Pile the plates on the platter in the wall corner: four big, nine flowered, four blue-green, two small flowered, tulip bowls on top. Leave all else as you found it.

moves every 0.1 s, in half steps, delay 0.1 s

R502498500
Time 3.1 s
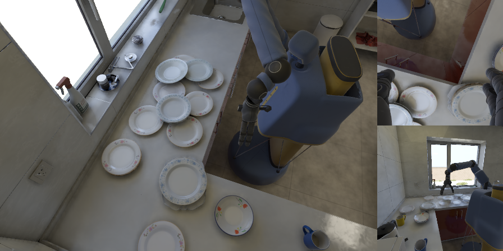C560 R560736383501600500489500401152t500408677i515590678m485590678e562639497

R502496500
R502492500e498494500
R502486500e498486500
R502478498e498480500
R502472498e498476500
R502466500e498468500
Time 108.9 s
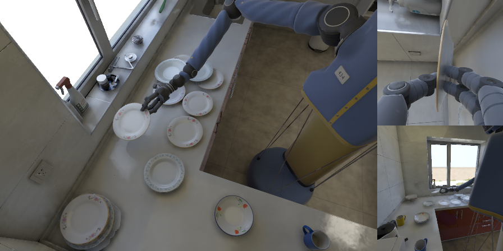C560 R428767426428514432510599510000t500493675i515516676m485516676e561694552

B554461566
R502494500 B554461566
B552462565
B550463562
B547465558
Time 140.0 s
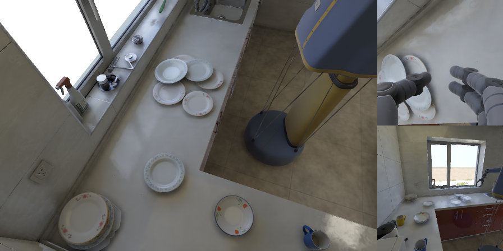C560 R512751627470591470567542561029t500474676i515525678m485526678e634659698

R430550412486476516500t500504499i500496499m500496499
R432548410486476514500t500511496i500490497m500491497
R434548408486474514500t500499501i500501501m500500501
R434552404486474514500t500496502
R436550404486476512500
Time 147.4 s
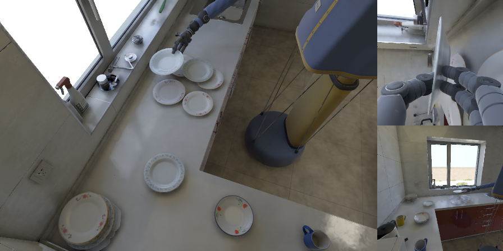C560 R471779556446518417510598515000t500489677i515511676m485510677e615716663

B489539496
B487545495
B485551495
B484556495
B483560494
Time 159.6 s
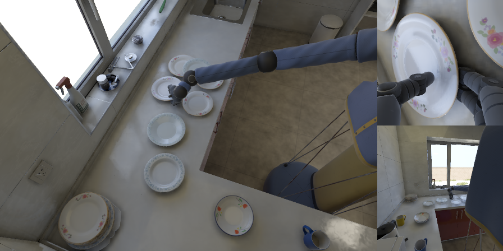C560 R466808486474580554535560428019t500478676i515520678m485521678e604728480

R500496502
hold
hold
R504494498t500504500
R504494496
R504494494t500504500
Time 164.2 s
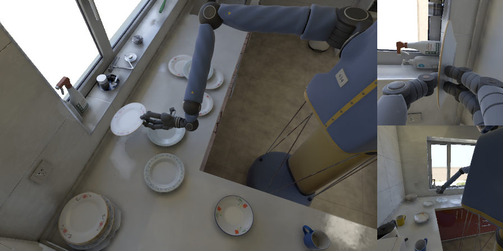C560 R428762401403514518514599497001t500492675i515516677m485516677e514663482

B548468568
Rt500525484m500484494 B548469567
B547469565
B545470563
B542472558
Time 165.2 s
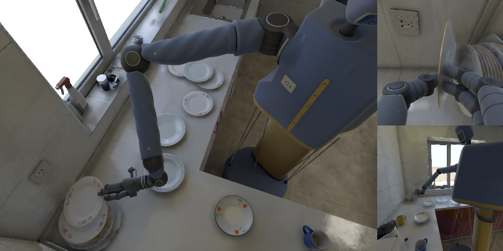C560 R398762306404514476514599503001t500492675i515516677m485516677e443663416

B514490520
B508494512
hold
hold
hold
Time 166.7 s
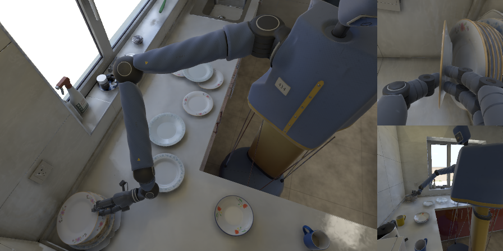C560 R392770297408531475530595508000t500494674i515516677m485516677e437674418

R504510500510500466500
R504510498510498466500t500523486
R502508498508498466500
R500508498508500466500e512540496
R500508500510500464500e510524480
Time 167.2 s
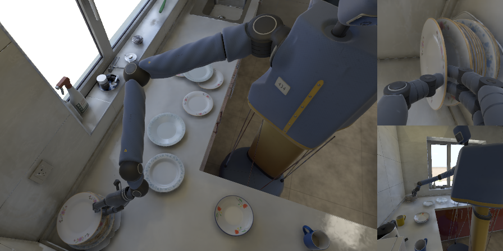C560 R392775297424561479559579516000t500497673i515517677m485517678e440693428

R500508500510500466500t500520488i500482493m500481493e508510470
R500506500508500472500e504500472
R500504500506500480500
R502500500504500488500t500518488i500480491m500480491
hold
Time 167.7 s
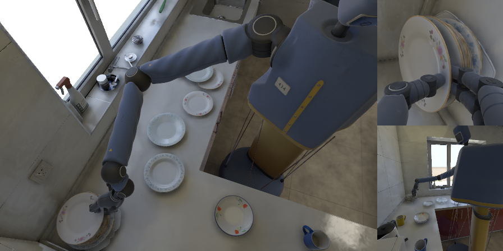C560 R392778297440578483575563521000t500498672i515518678m485518678e441694423

hold
hold
R496494498506502484500t500513493i500484494m500484494
R492492498510502468500t500505498i500495498m500494498
R492492498510500462500t500499500i500501500m500501500
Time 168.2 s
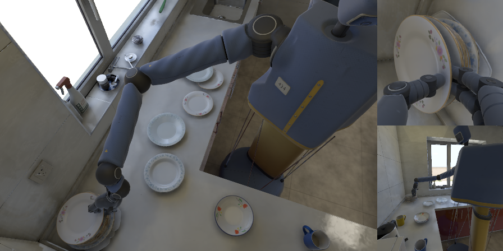C560 R391778297449585486582553523000t500498672i515519679m485519679e441693418

R494496498510500460500t500498500i500501499m500501499e502470444
R492498498512500460500t500496500i500501499m500501499e502450432
R492496496512500462500t500495501i500501499m500501499e504436420
R502500500512502462500t500478503i500508498m500508498e510442418
R512498502510502466500t500465505i500516498m500516498e512448422
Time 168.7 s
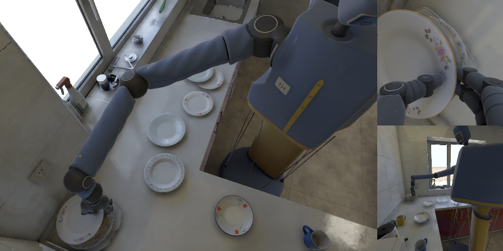C560 R389779297482598495595519526015t500490672i515527679m485528679e441680402

R518480504504500484500t500462504i500520497m500520497e500452468
R520460506498500504500t500478502i500521499m500520499e488456514
R520462508498500510500t500495501i500507500m500506500e490468524
R514474506498500508500i500495501m500495501e494478508
R510488500t500504500m500492501
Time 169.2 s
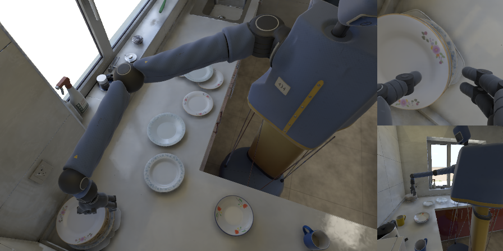C560 R393773298484599496595517527067t500457677i515547677m485546677e439670404

hold
R502498498i500497500m500497500
hold
R504494506t500504500i500496500m500496500
R504490524500492500500t500512500i500488500m500488500e494488520
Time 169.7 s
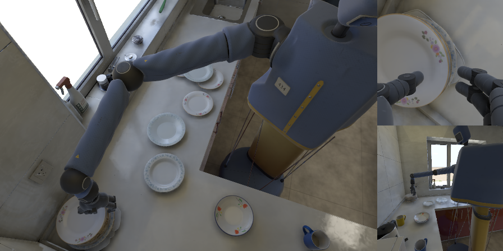C560 R393773298483598495595517527057t500460676i515539678m485539678e439668404

R500486548500482502500e486468550
R498480584498470502500t500506499i500495499m500495499e478444592
R498478614498460500500t500502500i500498500m500498500e478450626
R498474630498454500500t500506498i500496499m500495499
R502474630500452500500t500515496i500489498m500488498
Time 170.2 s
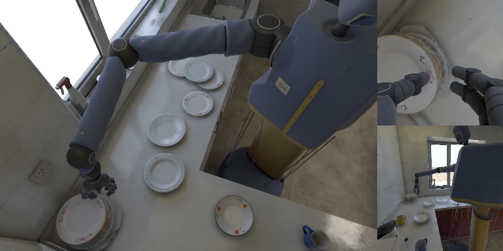C560 R393769322484598490583519553034t500472676i515528677m485528678e434657433

R504472630500452500500t500501500i500499500m500499500
R508472626498452500500t500495502i500502501
R512474628498450500500
R514472628498450500500
R516472628498450500500m500501501
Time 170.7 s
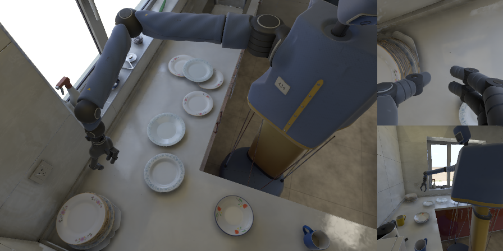C560 R394763353488598482554521582032t500472676i515527678m485526677e436653465

R520472628498450500500e540484626
R524474626500450500500
R524474616500452500500
R520480592498462498500
R514484562500474498500
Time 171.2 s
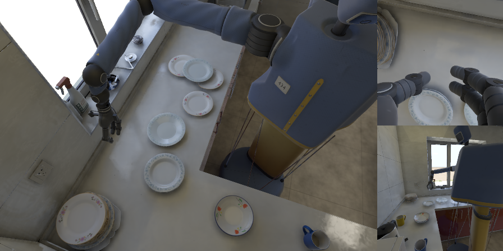C560 R400756388497597476510524597033t500472676i515527678m485527678e450650504

R508490530
R504494506500496498500
hold
hold
hold
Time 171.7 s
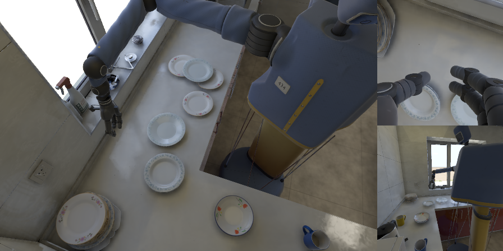C560 R400755392499597476504524597033t500472676i515527678m485527678e451650507

B496500497
B488499490
B479498482
R508494506500500502500 B471498474
B463498467
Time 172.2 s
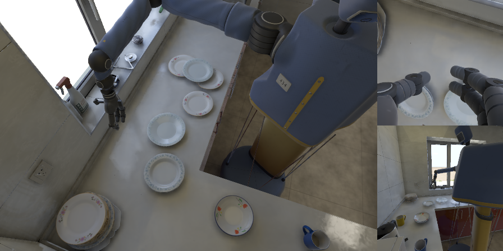C560 R406755410498597477509523597033t500472676i515527678m485527678e463650523

B456498461
B449498455
R502496496 B443497450
B439497445
B435498441
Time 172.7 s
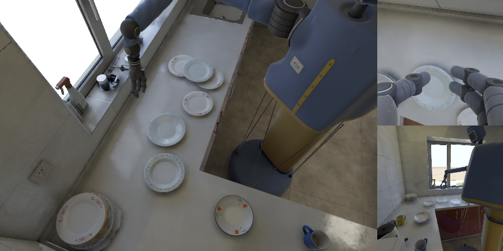C560 R431755466494597478526523594033t500472676i515527678m485527678e507650567

B431498439
B430498438
B430498437
B430498437
B431498439
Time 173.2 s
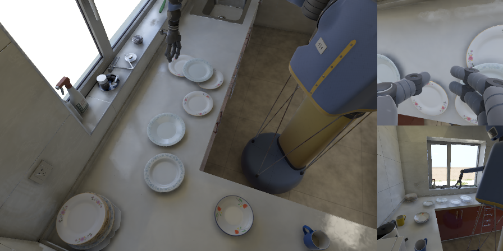C560 R481755533489597480547523585033t500472676i515527678m485527678e577650613

B434498441
B438498444
B443497449
B449497454
B456498461
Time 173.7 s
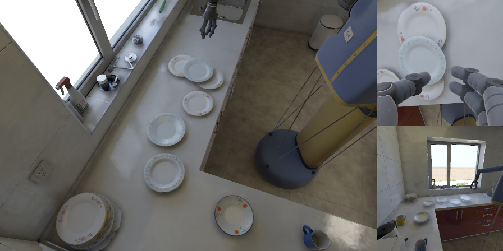C560 R530755577485597482562524575033t500472676i515527678m485527678e633650636

B463499467
B470498473
B479498481
B487499489
hold
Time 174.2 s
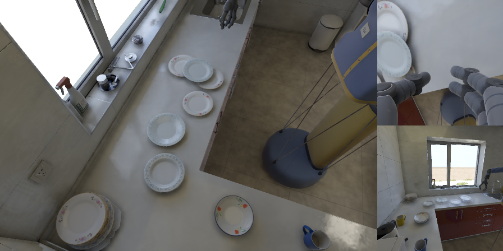C560 R560755597483597484569524568033t500472676i515527678m485527678e673650646

hold
hold
hold
hold
hold
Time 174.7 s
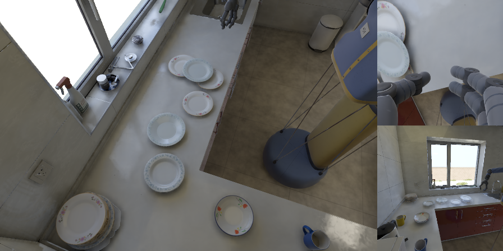C560 R561755598483597484570523568033t500472676i515527678m485527678e677650646

hold
hold
R488512488496498504500
R476528478492494510500
R462548466486490514500
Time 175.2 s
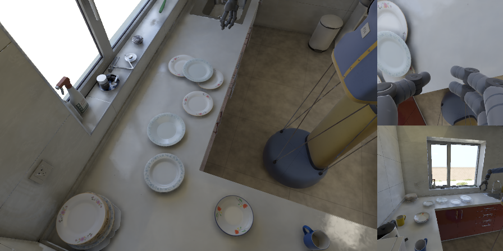C560 R559757596482597482568526568033t500472676i515527678m485527678e676651646

R450560456480488518500
R444568452478486522500
R442570450476486522500
R442570450476486522500
R442570452476486522500e462546482
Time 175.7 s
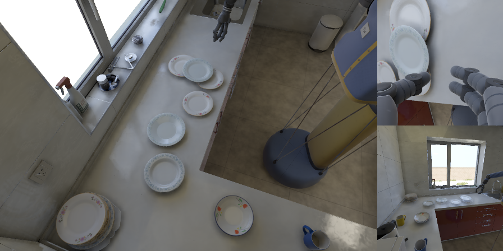C560 R542777583470586459552551568033t500472676i515527678m485527678e669662643

R442572452474486520500
R442570452474488518500
R446572454478490516500
R454570458482490514500
R472556470488494510500
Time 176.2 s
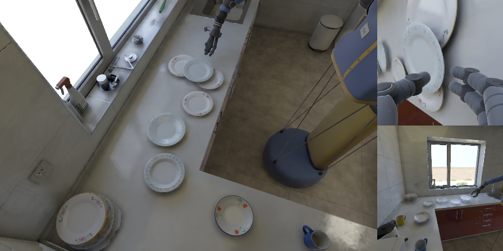C560 R527796570465571438536571561033t500472676i515527678m485527678e655676635

R488540482
R498518490
hold
hold
hold
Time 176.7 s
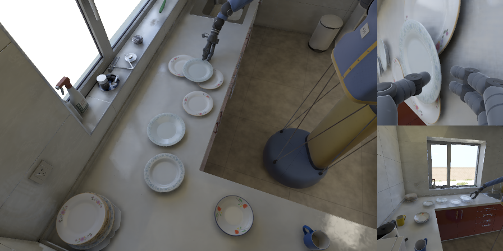C560 R525802568464568437534573559033t500472676i515527678m485527678e653681633

R492504476t500504500i500497500m500495500
R484508454t500505500i500496500
R480508450i500496500m500494500
R484504462t500505500i500496500m500494500
R492502480t500505500i500496500m500494500
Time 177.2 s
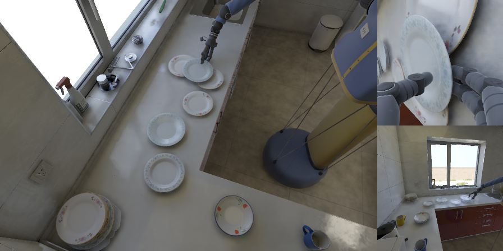C560 R521804560464568437534573559024t500476676i515523678m485522678e649683630

R500502494t500505500i500496500m500494500
R504500502t500505500i500496500m500500499
R504500500t500505500i500496500
R504500500t500505500i500496500
R504500502t500505500i500496500m500501500
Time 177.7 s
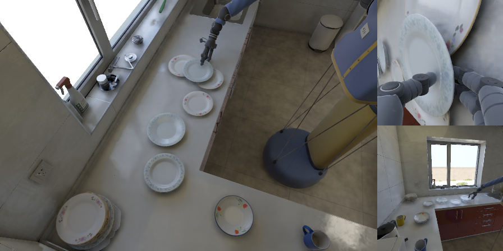C560 R521806559464568437534573559011t500485676i515517678m485519678e647684629

Rt500505500i500496500
Rt500499500i500496500m500501500
Rt500499499i500496500
Ri500496500
Ri500496500
Ri500495500
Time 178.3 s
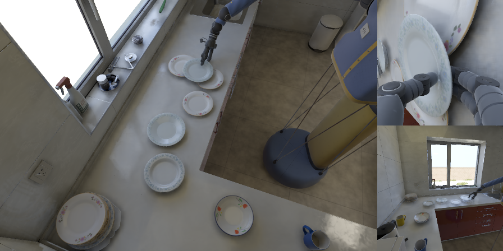C560 R521806560464568437534573559008t500485676i515510678m485520678e647684629

Rt500504499i500497499m500497500
R504496498t500514494i500490495m500489496
Rt500523488i500483491m500482493
Rt500524487i500480490m500482493
Rt500523488i500479489
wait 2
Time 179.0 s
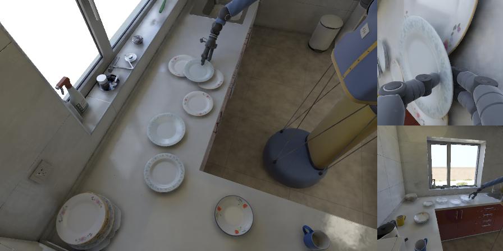C560 R522806560464568437534573559000t500489674i515509677m485513676e648684629

R502496500
R504492502494500504500
R504486504482500512500
R506476506470500518500
R508468508464500522500
R508462512460502524500
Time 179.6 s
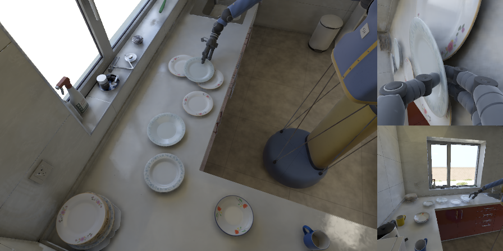C560 R522802561457551425525586544000t500489675i515508676m485513676e655691632

R508460510460500524500
R510454512464500522500i500481492
R510438512468500520500
R502428504476504516500
R488432488484508510500
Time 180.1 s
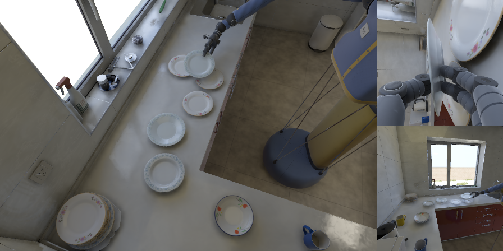C560 R524789564451521415511598518000t500487676i515508676m485511675e663701633

R466452466492514504500t500525486i500482492m500489496
R442478440498520500500
R428494420502524498500
R424500416504526498500e456528464
R426500416504528498500e454528462
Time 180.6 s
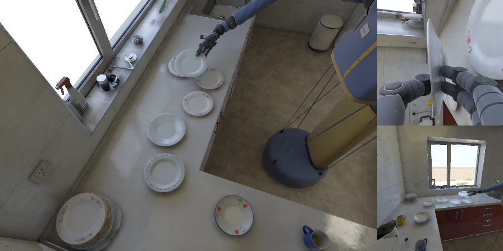C560 R507782548436519425513598515000t500487676i515508676m485512675e660705629

R426500414504528498500
R430500412504528496500
R430500410504528496500
R432500410504526496500
R434500408502526496500
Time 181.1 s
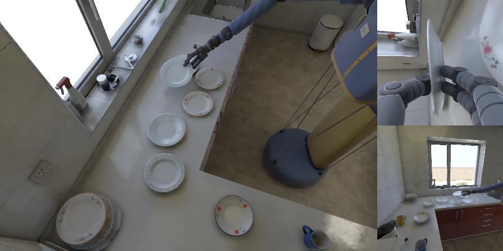C560 R489784529422525442520597515000t500487676i515508676m485512675e649711620

R444500420502522498500
R460500442502516500500
R478496466502510500500
R494496486
hold
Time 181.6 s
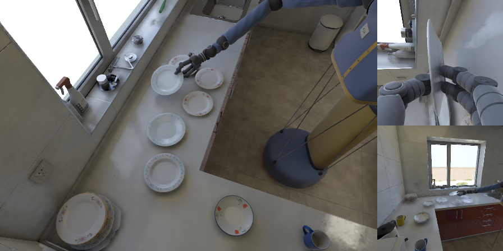C560 R477785514416528455525596513000t500487676i515508676m485512675e638718607

hold
hold
hold
R486510488498502504500t500526485
R472528482
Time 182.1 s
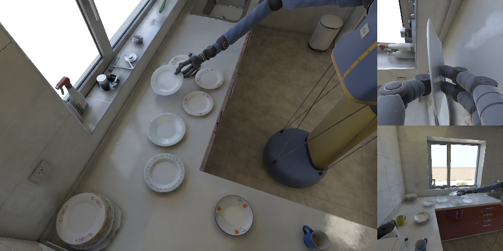C560 R477785513415528455525596513000t500487676i515508677m485512675e637718606

R472546478500500502500
R478550486502500498500
R490544492506500490500
R500532498510502482500
R506522502514502474500
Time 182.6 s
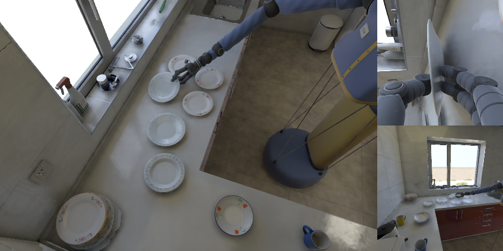C560 R471798510417534456530594516000t500488676i515508677m485512675e631723597

R508518500516500468500
R506516500518500466500
R506518498520500464500
R504516498520498464500
R502514498518500466500
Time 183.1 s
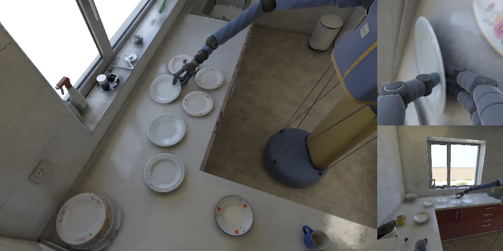C560 R472806511433565465558576531000t500490675i515510678m485513676e620711593

R502512498516500470500
R504508498512500478500t500522487i500478489m500487494
R504502498508500488500
hold
R502496500502498496500t500521489i500476488m500485493
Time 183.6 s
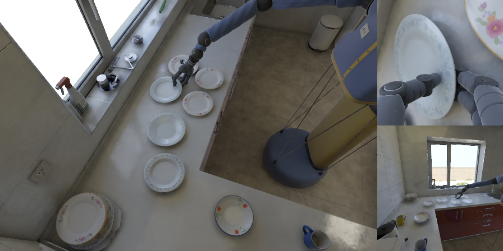C560 R473809511444578471569563536000t500491674i515511678m485514676e613706587

R502496500502498496500
hold
Rt500516492i500482492m500489495
R500494496t500505498i500494498m500496499
R496490494t500499500i500501500m500501500
